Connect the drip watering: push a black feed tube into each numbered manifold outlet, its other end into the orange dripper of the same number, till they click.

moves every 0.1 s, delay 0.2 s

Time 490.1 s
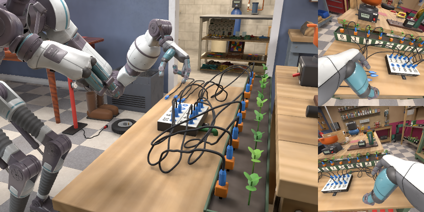C521 R462551413538577552581499441050t521509654i521606655m509555593e318561377 L514578529473575440404478516050t521490653i521394654m509446593e437611617

L500506500
hold
hold
hold
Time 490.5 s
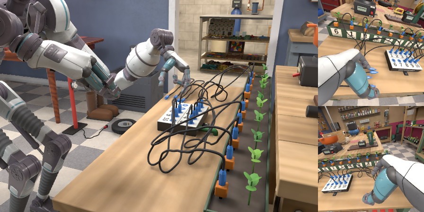C521 R462551413538577552581499441050t521509654i521606655m509555593e318561377 L514586527471575440404478519050t521490653i521394654m509446593e433614617

hold
L500505500
L501510500
L501512500
L501512501
L500510500
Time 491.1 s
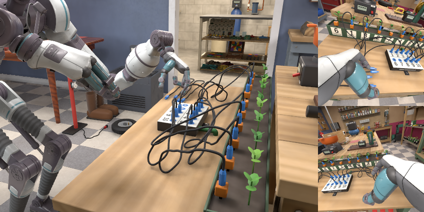C521 R462551413538577552581499441050t521509654i521606655m509555593e318561377 L514588527471575440404478519050t521490653i521394654m509446593e431615618

L501507500
L504504498
L508503496
L513502492
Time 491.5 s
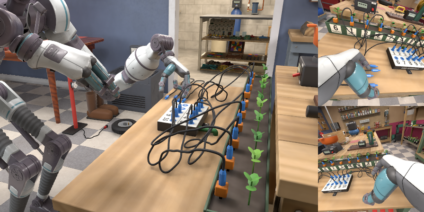C521 R462551413538577552581499441050t521509654i521606655m509555593e318561377 L514592527471575440404478519050t521490653i521394654m509446593e429616618

L517502490
L516502491i500496500
L512501493i500495501
L505498497i500494501
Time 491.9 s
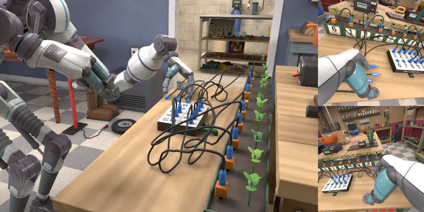C521 R462551413538577552581499441050t521509654i521606655m509555593e318561377 L519592525471575440404478519048t521490653i521397654m509446593e433615616

L500495500
L499489501i499497500
L499484500i500501499
L499489500i500502499
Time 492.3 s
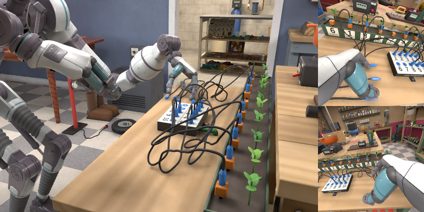C521 R462551413538577552581499441050t521509654i521606655m509555593e318561377 L522591523471575440404478519051t522490653i522392655m509446593e435614614

hold
Li500501500
hold
hold
L508492496t500497499i500504497e508496492
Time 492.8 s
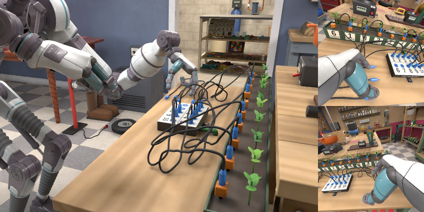C521 R462551413538577552581499441050t521509654i521606655m509555593e318561377 L521587524471575440404478519050t521490653i522394654m509446593e437612614

L515486493500501500500t501494493i501507491e516491488
L519491492499505498500t502490485i502509486
L518501493498509496500t502490482i502509485
L515505495497513495500t501492487i502509490
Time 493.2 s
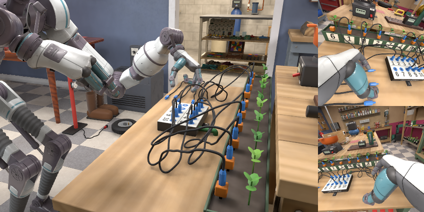C521 R462551413538577552581499441050t521509654i521606655m509555593e318561377 L525583521470575440405478520041t522484649i522401648m509446593e441610611

L511504496497515494500t501492495i502509496
L509504496497515494500t500496499i500503499
L509504496497515494500t500496500i500503500
L508505497497515494500t500497500i500501500
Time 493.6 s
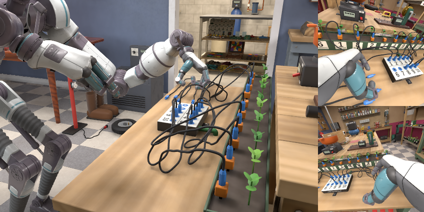C521 R462551413538577552581499441050t521509654i521606655m509555593e318561377 L531585519464575444409486540023t524473634i525413635m509446593e445607609

L508506497497515495500t500500499i501506499m500500499
L508507496497514495500t500501500i500502500m499500500
L508508496497513495500t500497500i500501500m500500501
L507513497498510496500t500496499i500503499m500500499
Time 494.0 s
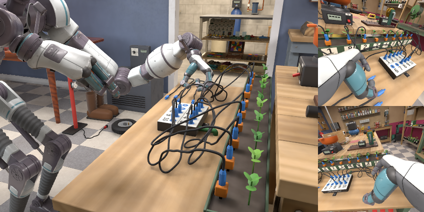C521 R462551413538577552581499441050t521509654i521606655m509555593e318561377 L534587518458576450420495560019t524471633i526417635m509445592e449604608

L507516498499505498500t501491497i502509497m501500496
L504512499t500499500i500499500m500500501
L501504500500500500500m500500502
hold
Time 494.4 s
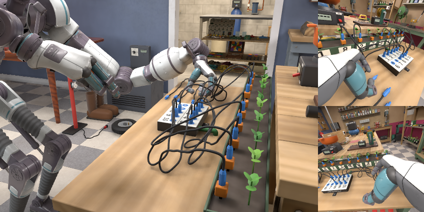C521 R462551413538577552581499441050t521509654i521606655m509555593e318561377 L537593517456577453428501569010t525465632i527422633m509446590e452602605

hold
hold
L494505493
L489509487500499500500
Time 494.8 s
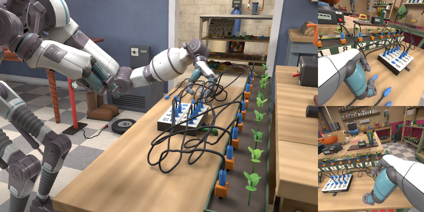C521 R462551413538577552581499441050t521509654i521606655m509555593e318561377 L537593517456577453428501569016t524467633i526417635m509446593e451602605

L490511488
L495510494
L498511498
L500510500
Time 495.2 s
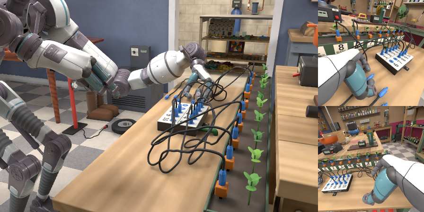C521 R462551413538577552581499441050t521509654i521606655m509555593e318561377 L534597513457577453427501568016t524467633i526416635m509446593e449605604

L500506500i500500501
L500504500500500500500
hold
hold
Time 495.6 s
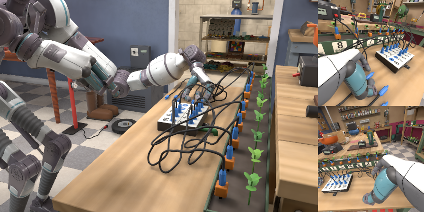C521 R462551413538577552581499441050t521509654i521606655m509555593e318561377 L534599513457577453427501569016t524467633i526416636m508445593e447606604

Lt499497500i500504499
L500503500t499495500i500506499
hold
Li501505500
Li501505500
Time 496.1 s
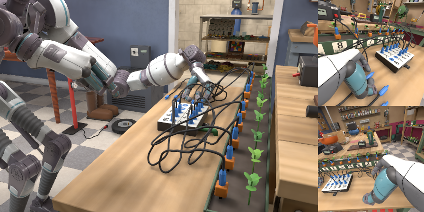C521 R462551413538577552581499441050t521509654i521606655m509555593e318561377 L534599513457577453427502569011t524464633i526420635m508445593e447606605

Li501505500
Lt499498500i500505500
Lt499497500i500505500
Lt499496500i500505500
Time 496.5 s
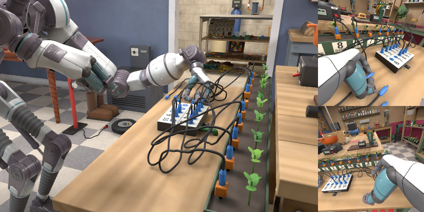C521 R462551413538577552581499441050t521509654i521606655m509555593e318561377 L534599513457577453427502569006t524462633i527425635m508445593e447606605

Lt499500500i500501500
Lt500496499i501504498m500500498
Lt501491497i502508496m500501496
Lt501488495i502511494
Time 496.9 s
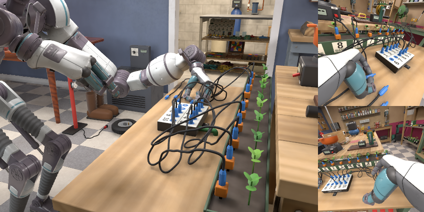C521 R462551413538577552581499441050t521509654i521606655m509555593e318561377 L534599513457577453427502569003t524460633i527429636m508445593e447606605

Lm500500496
L500502500t501490496i502510495m500500496
L500499501m500500496
L499496501t501490496i502511495m501500496
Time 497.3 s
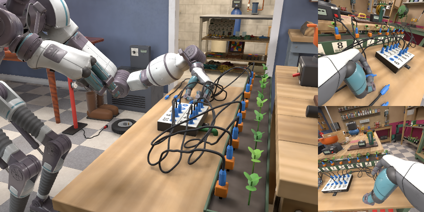C521 R462551413538577552581499441050t521509654i521606655m509555593e318561377 L534599512457577453427502569000t524457632i527431635m508445589e447606604

L499493500t501489496i501511494m501500496
L500490499t501492497i501508496m500500496
L501489500t501495498i501506497m500500496
L500489500m500500496
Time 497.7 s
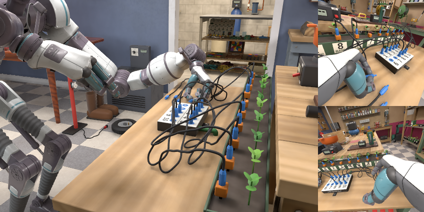C521 R462551413538577552581499441050t521509654i521606655m509555593e318561377 L534597513457577453427501569000t524457633i527431636m509445584e448606605

L500489500m500499497
L500491500
hold
hold
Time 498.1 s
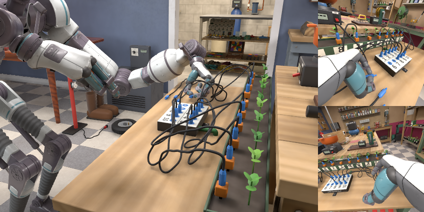C521 R462551413538577552581499441050t521509654i521606655m509555593e318561377 L534593513457577453427501569000t524457633i527431636m509444579e450604604

hold
L490489503t501494498i501507497
L482477506t501493498
L485465504501502496500t501492497i502508496e504495504
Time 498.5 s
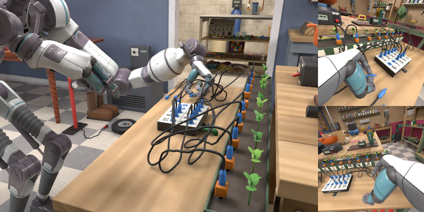C521 R462551413538577552581499441050t521509654i521606655m509555593e318561377 L533592513457577453427501569000t524457633i527431636m509444579e450604604

L494461499502505491500t501490496i502509495e514487498
L505466489503506487500t501489495i502511494
L513477482504507485500t502488495i502512493
L516485479504508484500t502486494i502513492
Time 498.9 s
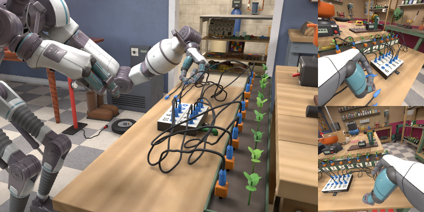C521 R462551413538577552581499441050t521509654i521606655m509555593e318561377 L529577514462581456430506571000t524457633i528431636m509444579e452602606

L515489480504508483500t502485493i503515491
L514493481504508483500
L512494481504508483500
L512495481504507483500
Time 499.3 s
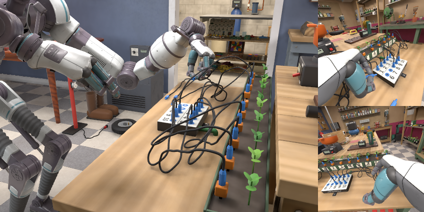C521 R462551413538577552581499441050t521509654i521606655m509555593e318561377 L536572505478591465442517580000t524457633i527431636m509444579e460594601

L511495482504507483500
L510495483504507483500
L510494483504508483500
L509495483504508483500
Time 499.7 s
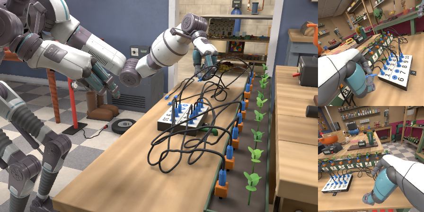C521 R462551413538577552581499441050t521509654i521606655m509555593e318561377 L542570498498596472457524587000t524457634i527431636m509444579e464589597

L509496483503507483500
L508497484503507483500
L508496484504508483500
L508496484504508483500
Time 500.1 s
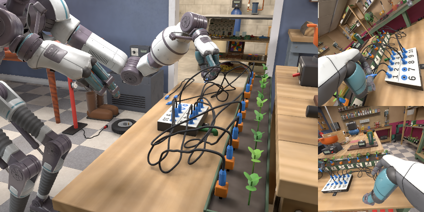C521 R462551413538577552581499441050t521509654i521606655m509555593e318561377 L547568491520595477473528592000t524457634i527432636m509444579e467586595

L508496483504508482500
L508497483504508483500
L508498483504508483500
L509498483504507483500
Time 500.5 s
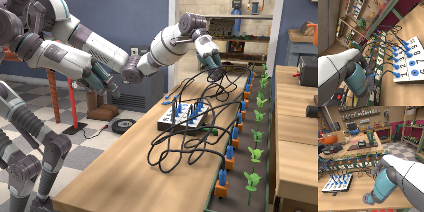C521 R462551413538577552581499441050t521509654i521606655m509555593e318561377 L551566484541589479492526596000t524457634i527432636m509444579e468584593

L508498483504508483500
L508497482504508483500
L509498481504508483500
L511500480504508483500
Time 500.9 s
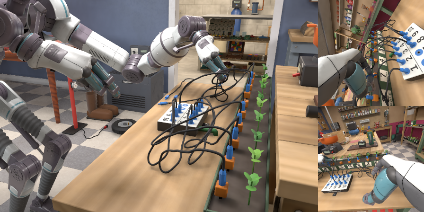C521 R462551413538577552581499441050t521509654i521606655m509555593e318561377 L556564476559578478509520598000t524457634i527432636m509444579e470582590

L513502480504508483500
L517504479504508483500
L520507480503507484500
L522511483502504489500
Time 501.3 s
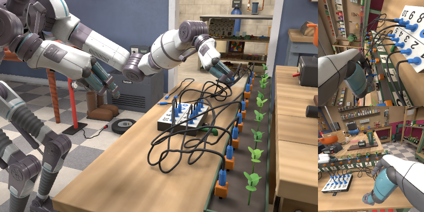C521 R462551413538577552581499441050t521509654i521606655m509555593e318561377 L562564467574562475524510597000t524457634i527432636m509444579e471581587

L522512486
L514508492500501499500
L505503498
Lt502486493i503514492
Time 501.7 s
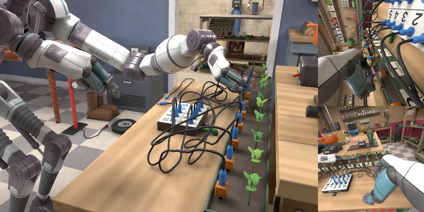C521 R462551413538577552581499441050t521509654i521606655m509555593e318561377 L571567460580553472530504595000t524457634i527432636m509444579e472578582

Lt501490496i502510495m500500499
Lt501492497i502508496
hold
hold
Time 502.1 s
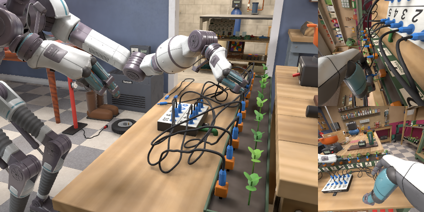C521 R462551413538577552581499441050t521509654i521606655m509555593e318561377 L572568460580553472531504595000t524457634i527432637m509444578e472578581

L499502499499500496500m500500501
L498504499498500493500
L498506499498500492500t501491496i501509495
L499504499498501492500t501492496i501508495
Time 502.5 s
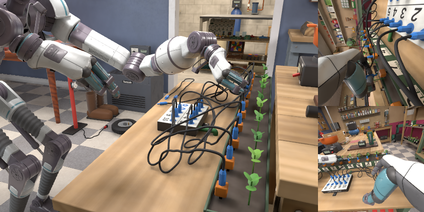C521 R462551413538577552581499441050t521509654i521606655m509555593e318561377 L571568460582550471531504595000t524457634i528432637m509444578e472579581

L498503499499501495500
hold
L500500499t501491496i501509495
Lt501492496i501508495
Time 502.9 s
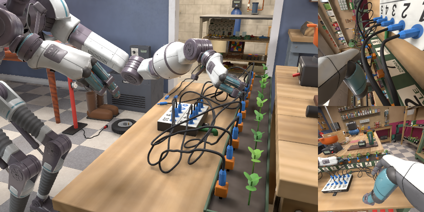C521 R462551413538577552581499441050t521509654i521606655m509555593e318561377 L571569460586542470532503595000t524457634i528432637m509444579e469583584

hold
hold
L500500500499499500500
L499501500498499500500
L499503500
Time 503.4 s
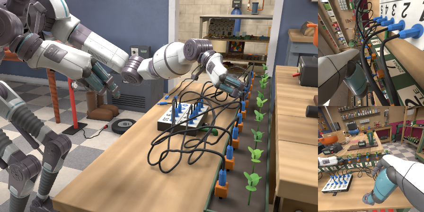C521 R462551413538577552581499441050t521509654i521606655m509555593e318561377 L571570460586542470532503595000t524457634i528432637m509444579e469583584

L500504500
L500504500
L500503500
L500503500t501491496i501509495
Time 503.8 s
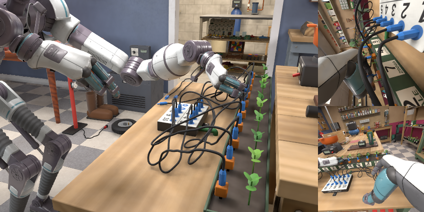C521 R462551413538577552581499441050t521509654i521606655m509555593e318561377 L571570460586541470531505595000t524457634i528432636m509444579e468584584

Lt502489495i502510494
Lt502488495i502511494
Lt502487494i503513493
Lt502483492i503516490
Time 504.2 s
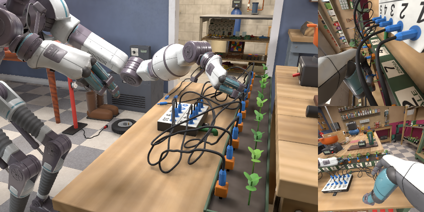C521 R462551413538577552581499441050t521509654i521606655m509555593e318561377 L571571460586541470531505595000t524457634i527432637m509444579e468584584

Lt504478488i504521486
L501503500t504477488i502522485
L501503500
L500504499
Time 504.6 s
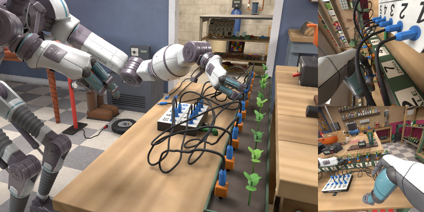C521 R462551413538577552581499441050t521509654i521606655m509555593e318561377 L571571460586541470531505595000t523457634i528432637m509444579e468584584

L501505499498500502500
L501507500496500504500
hold
L501507499
